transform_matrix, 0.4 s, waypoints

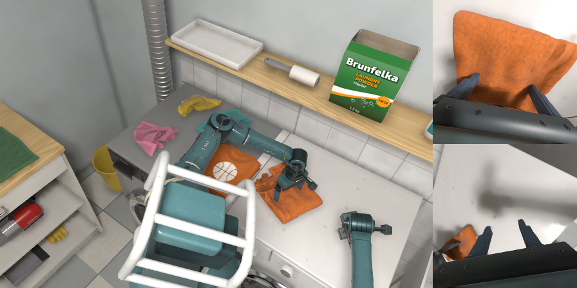R 580 73 965, 30 22 -93, -11 -96 -26, 56. L 494 338 875, 0 0 -100, -97 -23 0, 105. Base. Camera 1 -293 1998, 19 64 -75, 96 -28 1
right matrix: 0.948 -0.106 0.301 0.580 -0.177 -0.960 0.219 0.073 0.266 -0.261 -0.928 0.965; gripper: 0.056
left matrix: 0.233 -0.973 -0.002 0.494 -0.973 -0.233 -0.003 0.338 0.002 0.003 -1.000 0.875; gripper: 0.105
base: 0.000 0.000 0.000

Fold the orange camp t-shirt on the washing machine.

right matrix: 0.948 -0.106 0.301 0.581 -0.177 -0.960 0.219 0.073 0.265 -0.261 -0.928 0.965
left matrix: 0.386 -0.923 -0.001 0.493 -0.923 -0.386 -0.001 0.318 0.000 0.001 -1.000 0.873
